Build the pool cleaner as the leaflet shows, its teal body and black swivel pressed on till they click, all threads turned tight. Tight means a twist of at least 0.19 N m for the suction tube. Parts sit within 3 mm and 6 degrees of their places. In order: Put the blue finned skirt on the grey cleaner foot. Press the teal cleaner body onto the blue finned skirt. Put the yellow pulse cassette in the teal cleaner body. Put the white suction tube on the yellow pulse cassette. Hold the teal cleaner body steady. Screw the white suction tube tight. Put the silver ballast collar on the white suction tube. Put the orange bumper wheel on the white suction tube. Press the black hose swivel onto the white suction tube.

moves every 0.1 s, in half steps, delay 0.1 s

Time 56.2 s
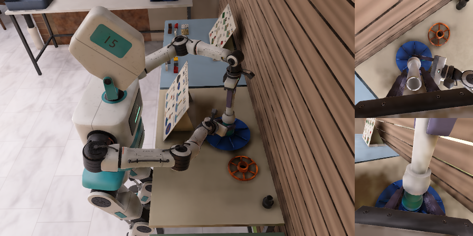C545 R557785517558553562573500431060e490721412 L555745514500600500458500409047e494685559

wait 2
L500500500500452500500
L500500500500406500500e498486498
L500500500500392500500
L500498500500392500500
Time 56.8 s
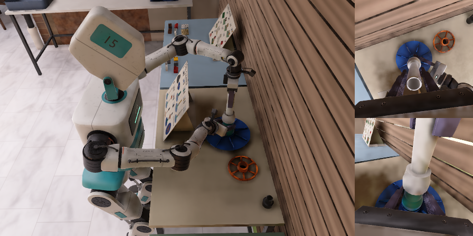C545 R557785517558553562573500431060e490721412 L555745515500600500492500400047e494683559

L500500500498392500500
L502500500500392500500
L502500500500392500500
L500500500500392500500e498488498
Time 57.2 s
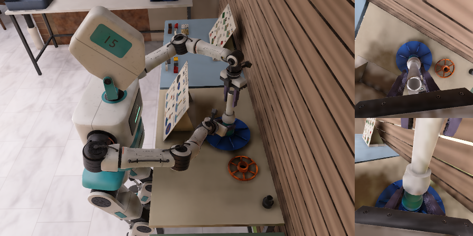C545 R557785517558553562573500431060e490721412 L555745515500600500560500420047e494682558

L500500500500390500500
L500500498500390500500
L500500500500392500500
L500500500500392500500
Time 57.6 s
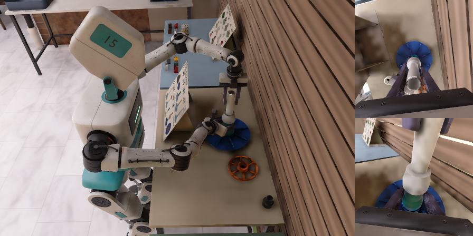C545 R557785517558553562573500431060e490721412 L555745514500600500600500502047e494680558

L500500500500392500500e494486499
L500502500500392500500
L500500500500390500500
L500500500500390500500
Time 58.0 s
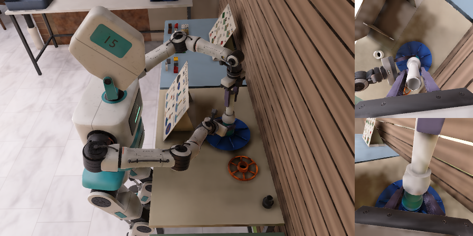C545 R557785517558553562573500431060e490721412 L555745515500600500566500575047e493678557

L500500500500392498500
L500500500500392500500
L500500500500392500500e497486496
L500500500500392500500
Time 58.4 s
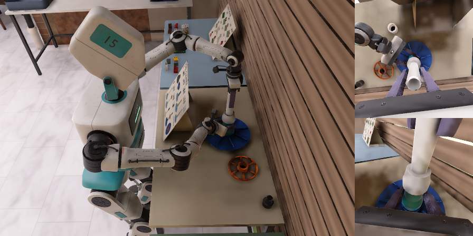C545 R557785517558553562573500431060e490721412 L555745515500600500488500599047e493677557

L500500500500392500500
L500500500500390500460
L500500500500390500460
L500500500500406500460e499484492
